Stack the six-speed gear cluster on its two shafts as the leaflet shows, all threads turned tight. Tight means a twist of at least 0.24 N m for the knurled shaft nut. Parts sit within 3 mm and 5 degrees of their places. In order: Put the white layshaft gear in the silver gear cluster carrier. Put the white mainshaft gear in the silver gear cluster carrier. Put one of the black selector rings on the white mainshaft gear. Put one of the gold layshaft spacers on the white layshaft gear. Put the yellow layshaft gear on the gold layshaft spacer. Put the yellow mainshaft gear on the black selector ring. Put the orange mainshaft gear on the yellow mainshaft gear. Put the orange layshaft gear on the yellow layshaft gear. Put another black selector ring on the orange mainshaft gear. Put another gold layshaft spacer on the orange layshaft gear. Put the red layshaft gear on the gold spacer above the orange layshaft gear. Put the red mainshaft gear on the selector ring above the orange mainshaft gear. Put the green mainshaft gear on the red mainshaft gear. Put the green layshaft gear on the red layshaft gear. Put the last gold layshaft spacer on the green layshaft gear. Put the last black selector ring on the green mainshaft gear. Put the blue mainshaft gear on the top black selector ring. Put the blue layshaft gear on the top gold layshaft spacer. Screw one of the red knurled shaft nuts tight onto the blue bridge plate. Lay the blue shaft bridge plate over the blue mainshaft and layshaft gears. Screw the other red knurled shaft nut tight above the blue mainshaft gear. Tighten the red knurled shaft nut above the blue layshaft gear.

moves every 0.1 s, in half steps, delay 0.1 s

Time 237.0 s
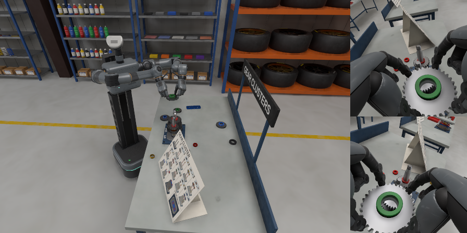C536 R486686583536593505504504400043t510506623i527586625m506545563r486543556e392638554 L503686586464593491466496594042t512492624i527412625m506456564r486458556e499659702

hold
R509492489 L484496484
R515494468 L492498462
R520496451 L497500445
R522494442502496499500 L497500437501504502500
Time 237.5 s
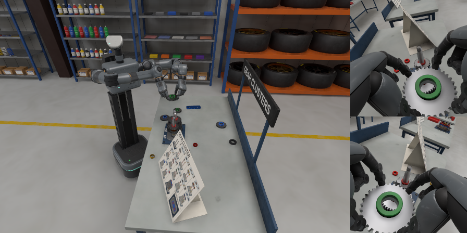C536 R486686580536593505504504400043t511506623i527586625m506545563r486543556e391639553 L504686583464593491466496594042t512492624i527412625m506456564r486458556e501661698

R521492441 L495498434
R519492439 L493496432
R519492442501498497500e490500492 L493496435500506500500
R519494449e491498494 L495498441
R518500459e495502496 L492504452
